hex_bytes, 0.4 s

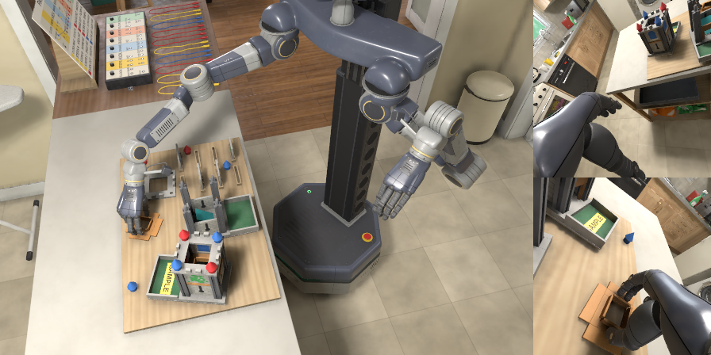R -432 1184 823, 0 100 0, -19 0 -98, 53, tips 15 14 124, 24 83 126, 6 81 125, -10 41 66, -21 39 59. L 288 940 715, 0 100 0, 74 0 67, 96, tips 15 12 123, 21 -106 124, 4 -106 125, -13 -107 122, -28 -104 102. Base. Camera 1219, -3 77 64, 100 3 0

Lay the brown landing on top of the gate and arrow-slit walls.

80080080080080080091C8018128008007A68008007D37FB800800800800800800800800800800800800000800800800800800800800800800800800800800800800800800800
